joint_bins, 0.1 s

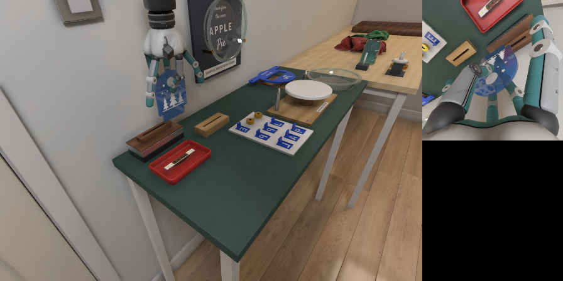R joints 1 60 64 1 53 -19, 760 -4 175, 6 2 -100, 95 30 6, 2, tips 0 -8 146, 93 -30 144, 6 7 148, -6 7 148, -90 -29 144. Torso joints 809. Camera 205 201 398, 71 -41 -57, -53 -84 -5

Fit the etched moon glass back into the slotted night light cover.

123 130 122 128 133 132 8 128 128 128 128 128 128 128 128 128 128 128 128 128 128 128 128
